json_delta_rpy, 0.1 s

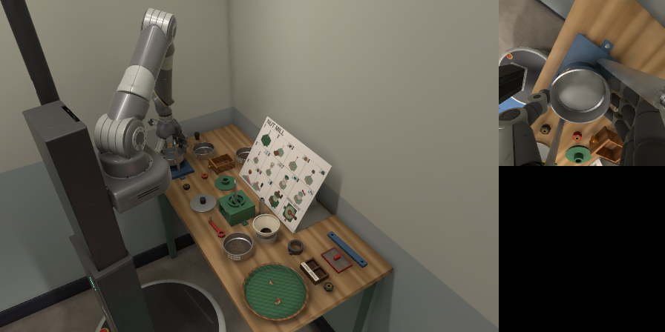R 391 369 877, 0 -1 -100, 94 34 0, 103, tips 0 -67 176, 30 53 178, 0 60 178, -30 53 178. Camera -253 -948 1863, 52 61 -60, 76 -65 -1

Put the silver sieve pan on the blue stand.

{"arm": {"grip": 0.58}}
